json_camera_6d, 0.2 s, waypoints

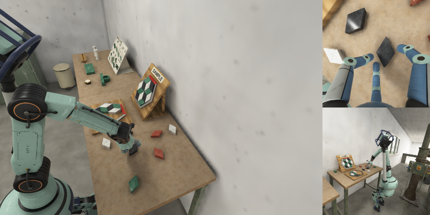R -191 222 1017, -4 45 89, 64 70 -33, 45, tips 0 -15 147, 53 31 147, -14 8 147. Base. Camera 871, 3 -77 -63
{"arm": {"position": [-0.191, 0.222, 1.017], "rotation": [0.769, -0.555, 0.317, 0.638, 0.697, -0.328], "gripper": 0.045, "thumb": [0.000, -0.015, 0.147], "index": [0.053, 0.031, 0.147], "middle": [-0.014, 0.008, 0.147]}, "base": [0.000, 0.000, 0.000]}

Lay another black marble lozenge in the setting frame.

{"arm": {"position": [-0.192, 0.235, 1.028], "rotation": [0.771, -0.553, 0.317, 0.636, 0.699, -0.327], "gripper": 0.045, "thumb": [0.000, -0.015, 0.146], "index": [0.053, 0.031, 0.147], "middle": [-0.013, 0.008, 0.147]}, "base": [0.000, 0.000, 0.000]}
